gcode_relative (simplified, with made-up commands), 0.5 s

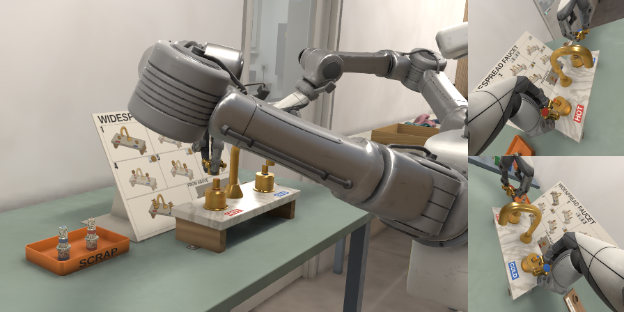R 537 -138 180, -5 -4 -100, 78 63 -6, 16, tips 15 31 134, 26 64 136, 6 62 135, -11 47 60. L 537 149 180, -4 4 -100, -77 63 6, 16, tips 15 -31 134, 25 -65 135, 7 -63 135, -11 -47 60. Base. Camera -112 996 428, 56 -80 -21, -81 -58 5

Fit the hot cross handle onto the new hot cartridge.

T1 G91 G1 X19.1 Y35.0 Z-10.0 A0.1 B0.2 C4.5 S0.8
T1 M100 (index) -0.2 -0.9 -0.6
T2 G91 G1 X18.7 Y-35.6 Z-9.5 A-0.1 B0.0 C-4.9 S1.4
T2 M100 (thumb) -0.4 -0.4 -0.9
